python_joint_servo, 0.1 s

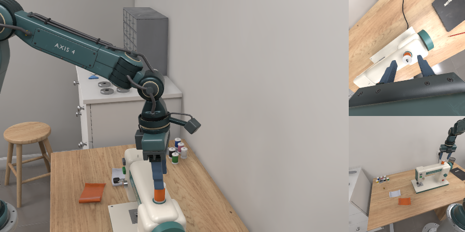R joints 62 16 102 1 55 4, 207 -390 324, 4 -10 -99, -92 -40 0, 54. Camera -417 -744 784, 81 42 -40, 47 -88 3
arm.servo_j([1.076, 0.280, 1.788, 0.018, 0.968, 0.066])
arm.gripper.move(0.054)

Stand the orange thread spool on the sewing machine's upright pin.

arm.servo_j([1.075, 0.239, 1.690, 0.023, 1.107, 0.061])
